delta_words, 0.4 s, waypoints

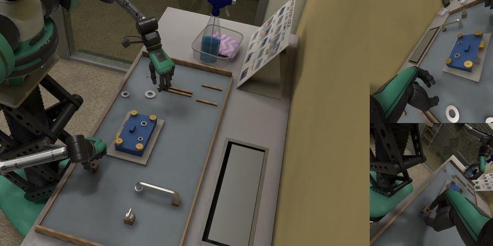R -223 1021 774, 0 100 0, 10 0 99, 9, tips 15 31 125, 15 66 126, 6 44 74, -10 40 66, -21 39 59. L -21 976 1122, -2 100 1, -63 -2 78, 30, tips 15 -24 124, 24 -69 125, 6 -69 125, -10 -40 66, -22 -39 60. Base. Camera 1838, 6 72 69, 100 -8 0

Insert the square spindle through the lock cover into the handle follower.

R left 1 down 3 tipaway 0 close 9t500508500i501491500m500500500r500500501l501500500 L right 0 open 1t501500500i500500501m499500500r500500499l500500499 B500500500
